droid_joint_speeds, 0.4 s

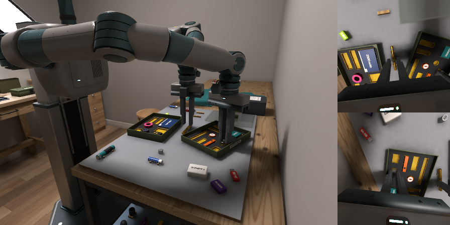R joints 95 1 -112 54 -73 75 -17, 742 8 864, 0 -1 -100, -92 40 -1, 14. L joints 100 26 -112 107 -86 71 -11, 566 93 868, 0 0 -100, 100 0 0, 21. Torso joints 665. Base. Camera 838 -605 1180, -43 84 -34, 89 45 -4

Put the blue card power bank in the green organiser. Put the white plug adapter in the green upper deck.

[-0.02, 0.00, 0.00, 0.00, -0.01, -0.01, 0.00, 1.00, -0.06, -0.01, -0.03, -0.01, -0.09, -0.04, 0.03, 0.83, 0.000, 0.000, 0.000, 0.000]
